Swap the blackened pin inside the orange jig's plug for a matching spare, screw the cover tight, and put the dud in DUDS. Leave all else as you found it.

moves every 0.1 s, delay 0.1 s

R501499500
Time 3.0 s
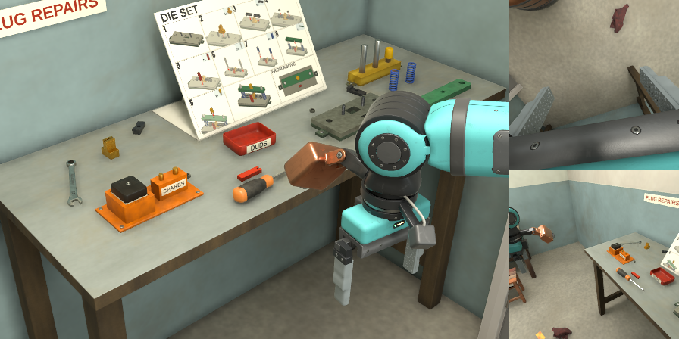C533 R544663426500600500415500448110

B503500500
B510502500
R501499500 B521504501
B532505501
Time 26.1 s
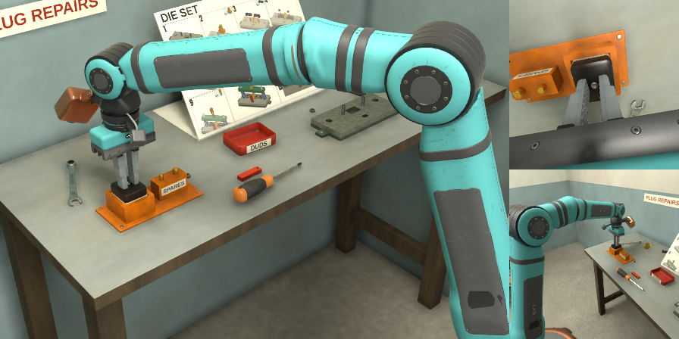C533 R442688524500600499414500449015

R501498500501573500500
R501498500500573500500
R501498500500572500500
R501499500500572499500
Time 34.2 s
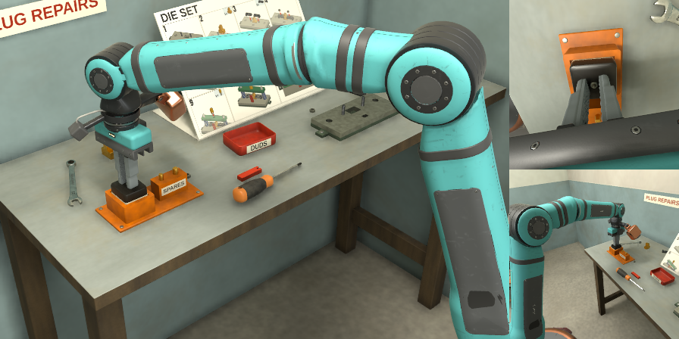C533 R442688524500600500441500581015

R502499500500573500500
R501499500499569500500
R501498500499549500500
R501498500499527500500
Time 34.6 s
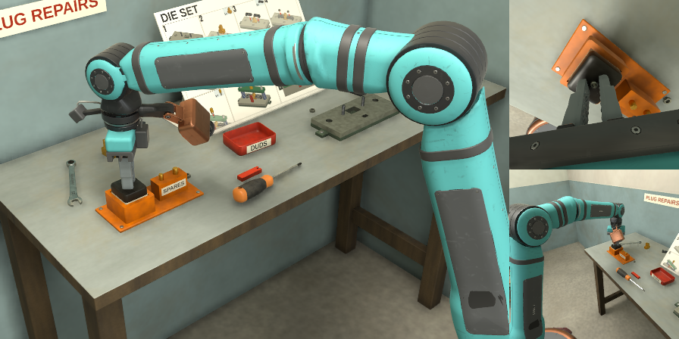C533 R442688524499600500515500599015

hold
R501499499500502500485
R501499499
hold
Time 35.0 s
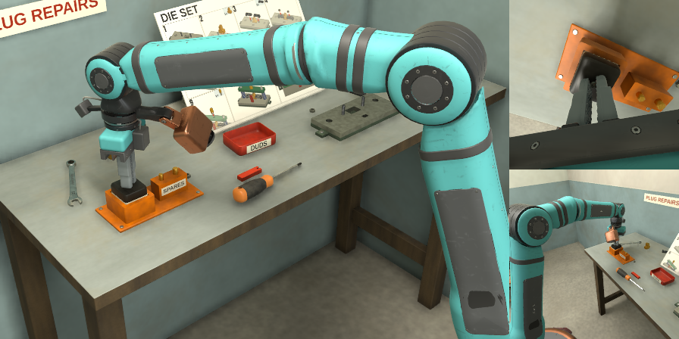C533 R442688524500600500523500597008

hold
R501499500500496500500
R501499500500476500500
R501499500500454500500
R501499500500436500500
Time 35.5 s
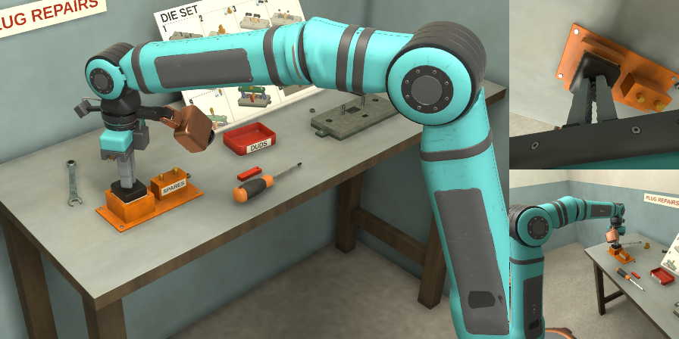C533 R442688524500600500510500600008

R501499500501430500500
R501499500501428500500
R501499499501427501500
R502499499500427501500
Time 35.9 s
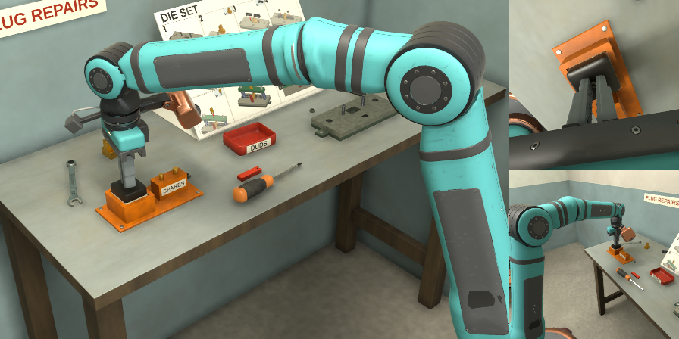C533 R442688524500600500436500577008

R502499499500427501500
R502499500500428501500
R501499500500427501500
R501499500500427501500
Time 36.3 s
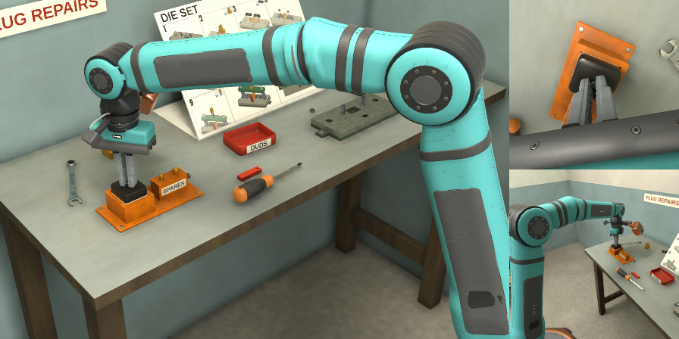C533 R442687524500600500400500504008

R501499500500427501500
R501499500500428501500
R501499500500428501500
R501499500500427501500
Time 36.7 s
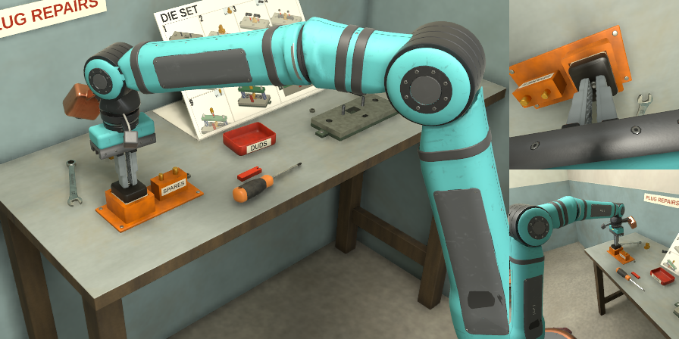C533 R442687524500600500430500428008

R502499500500427501500
R502499500499427500500
R502499500499428500500
R501499500500427500500
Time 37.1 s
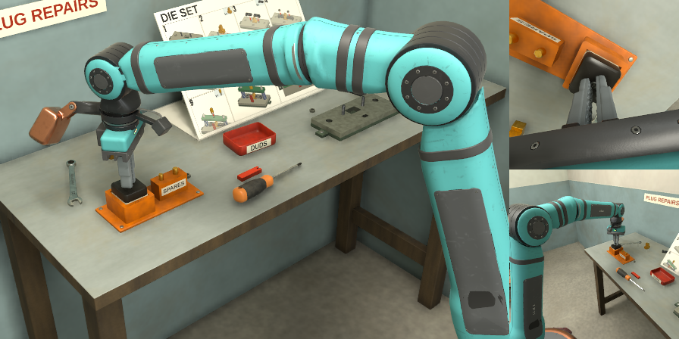C533 R442687524500600500507500400008

R501499500500427500500
R501499500500427500500
R501499500499428500500
R501498500500428500500
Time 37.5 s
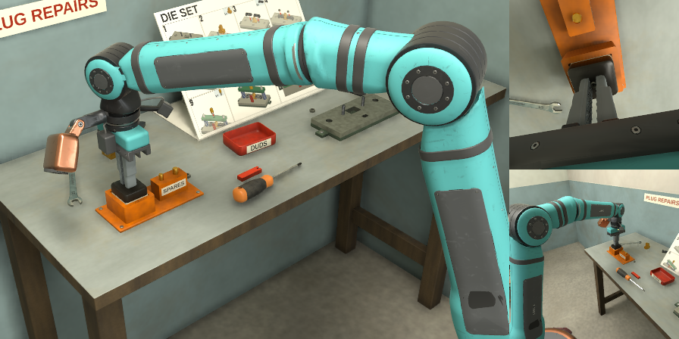C533 R442687524500600500579501438008

R501498500500427500500
R501499500500427500500
R502499500500427500500
R502499500500427500500
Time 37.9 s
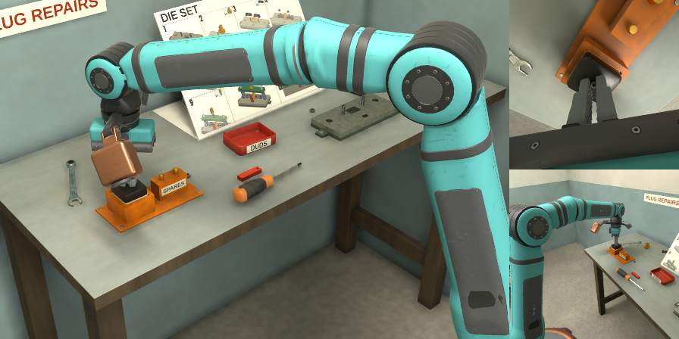C533 R442687524499600500599501517008

R501499500501431500500
R501499500501451499500
R501499500501473499500
hold
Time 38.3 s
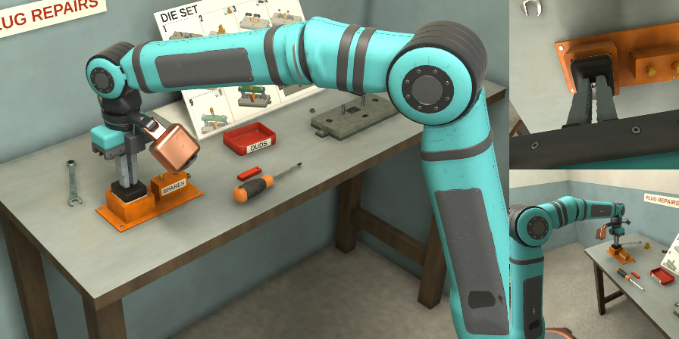C533 R442687524500600500564500577008

R501499500500498500500
hold
hold
R501499500500500500510
R501499500500500500507
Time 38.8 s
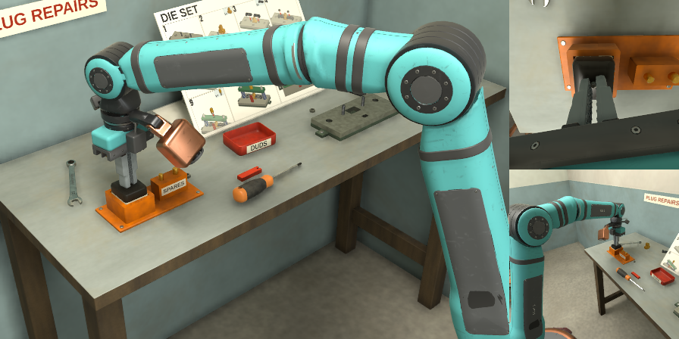C533 R442687524500600500560500580008

hold
hold
R502498499500513500500
R502498499500535500500
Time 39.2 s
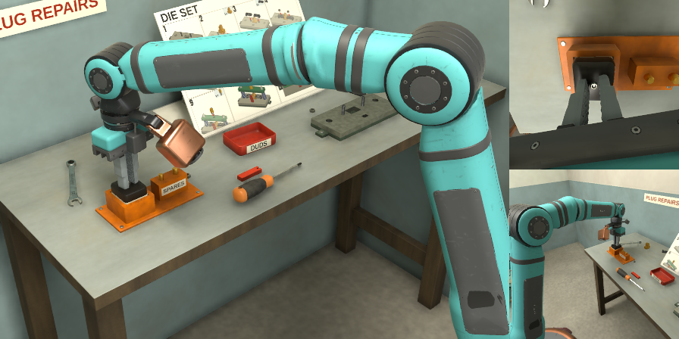C533 R442688524500600500560500580015

R501498499500556500500
R501498500500568500500
R501498500500572500500
R501498500500573500500
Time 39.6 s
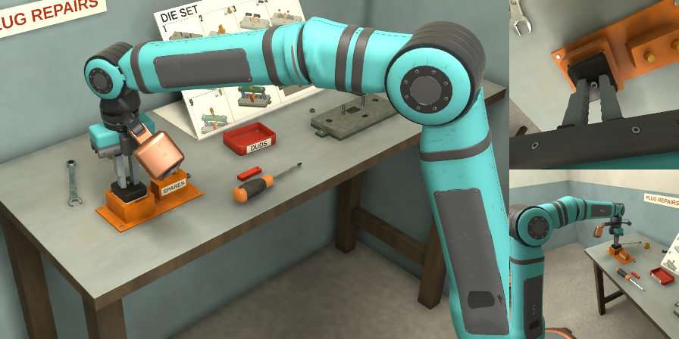C533 R442687524500600500595500531015

R501498500500573500500
R501499499500573501500
R502499499500573501500
R502499499500573501500
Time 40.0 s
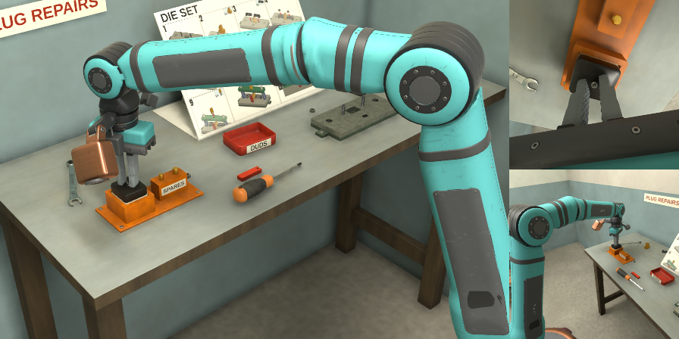C533 R442687524500600500587500450015

R502498500500573500500
R501498500500573500500
R501498500500572500500
R501498500501572500500
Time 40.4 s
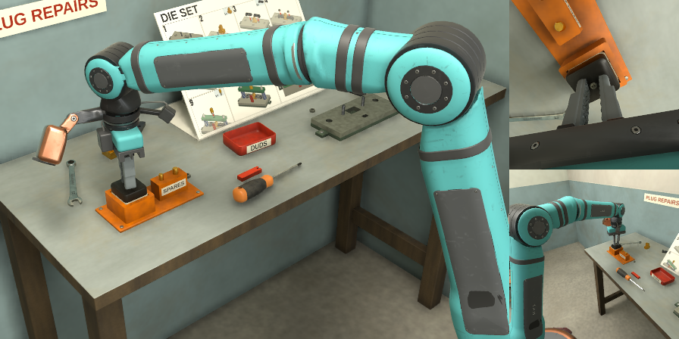C533 R442687524500600499521499402015

R501499500501572500500
R501499499501573500500
R501499499500573500500
R501498499500573500500
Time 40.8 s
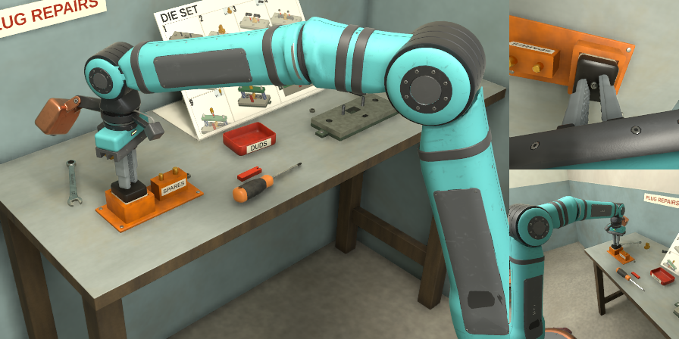C533 R442688524500600500441500419015

R501498500500573500500
R501498500501573500500
R501499500501573500500
R501499500500573500500
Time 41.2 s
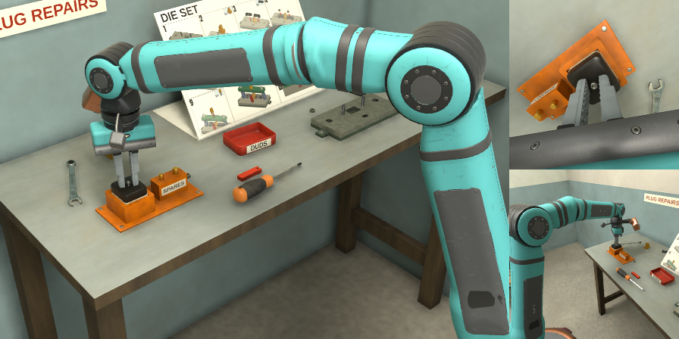C533 R442687524500600500401500490015

R501499500500572500500
R501498500500572499500
R501498499500572499500
R501498499500573499500
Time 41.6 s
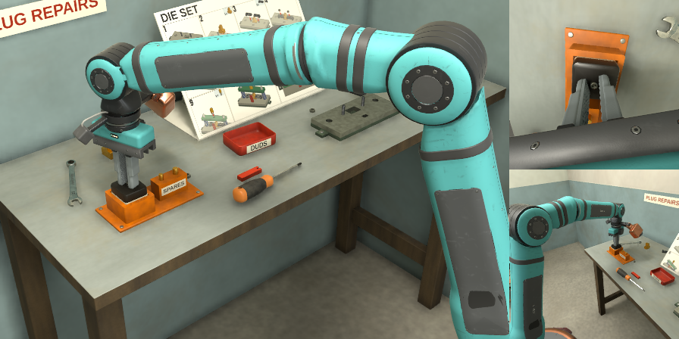C533 R442688524500600500425500567015

R501499500500573500500
R502499500499573500500
R502499500499560500500
R502498500499538500500
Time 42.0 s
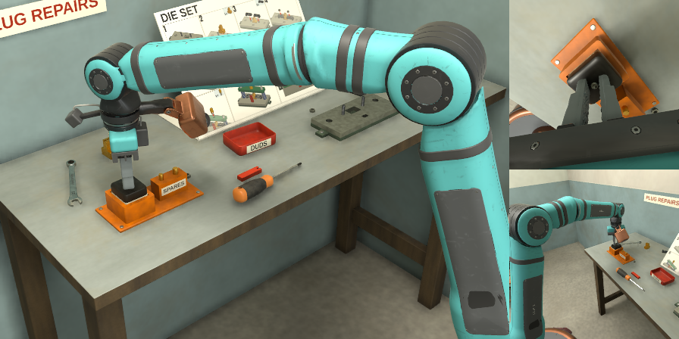C533 R442688524500600500499500600015

R501498500
hold
R501499499500500500485
hold
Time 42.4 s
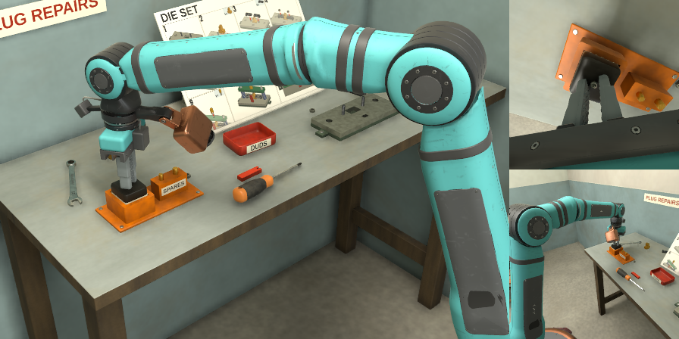C533 R442688524500600500523500597015

R501498499
hold
R501498500500488500500
R501498500500466500500
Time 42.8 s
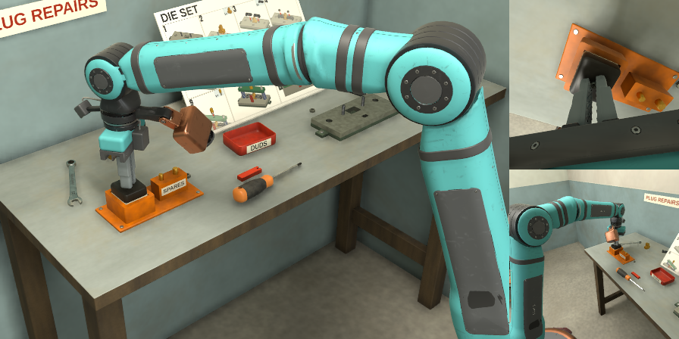C533 R442688524500600500520500598008

R501498500500445500500
R501498500500432501500
R501498500501429501500
R502498500501428501500
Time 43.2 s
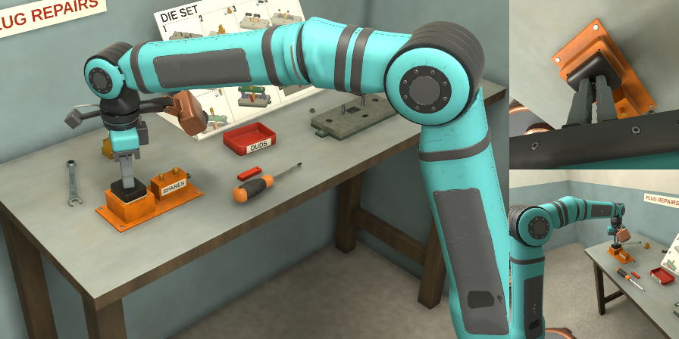C533 R442688524500600499454501589008

R502498500501428501500
R501498500500428501500
R501498499500428501500
R501497499500428501500
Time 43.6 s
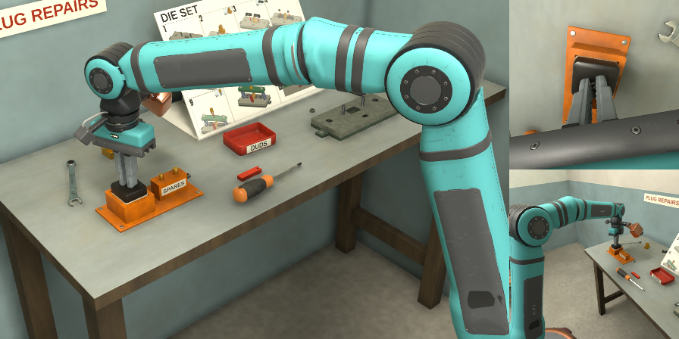C533 R442688524500600500403500526008

R501497499500427501500
R502497500500427501500
R502498500500440501500
R502498500500462501500
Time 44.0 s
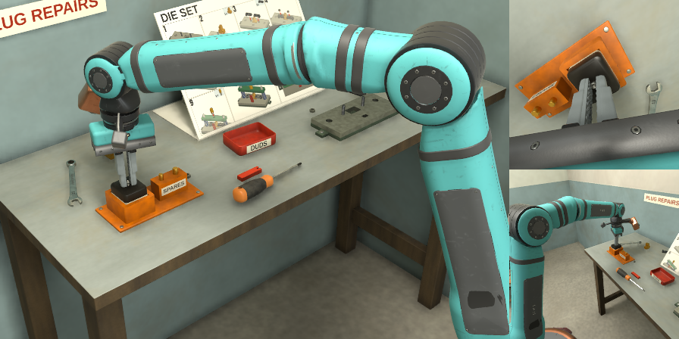C533 R442687524500600500415500447008

hold
hold
hold
hold
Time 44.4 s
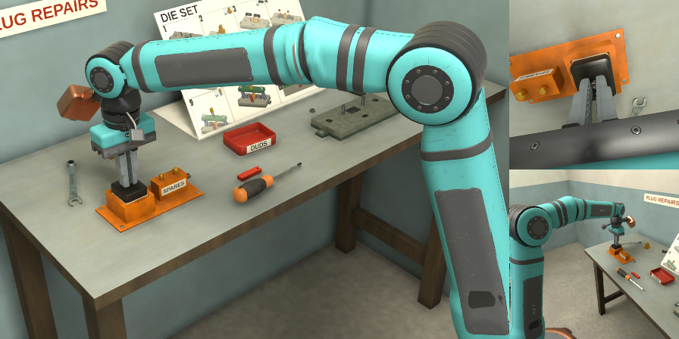C533 R442687524500600500424499436008

R501498500500500500540
R501498500500500500540
R501498500500500500540
R501499499500500500531
hold
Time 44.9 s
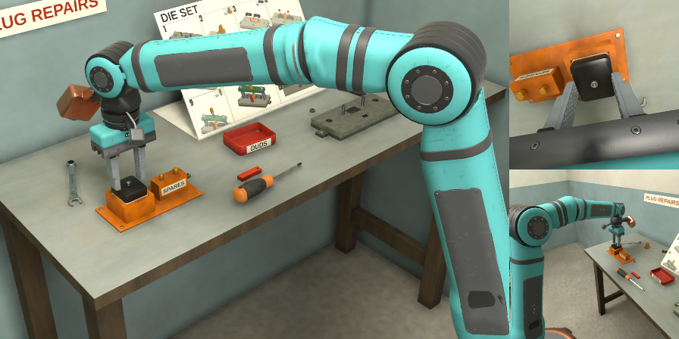C533 R442687524500600500424500436062

hold
R501498500
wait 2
R501502500
R502506500
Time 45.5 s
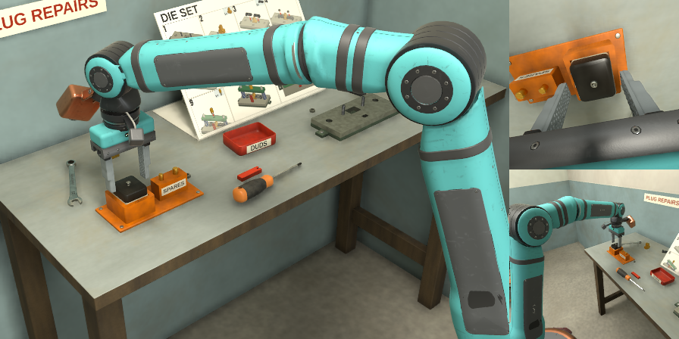C533 R442687524500600500424500436064

R502510500
R502510500
R501506499
hold
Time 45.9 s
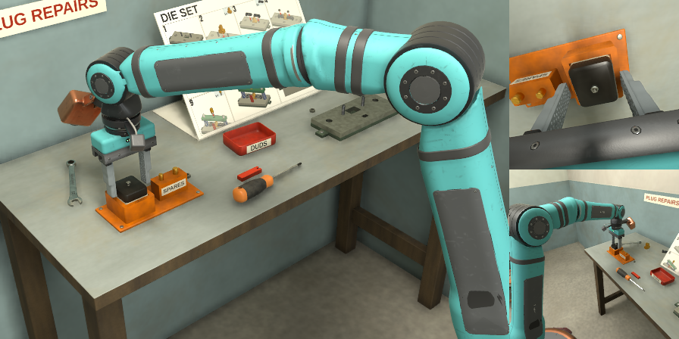C533 R442691524500600500424500436064

R501500499
R501499500500500500497
hold
R501498500500500500497
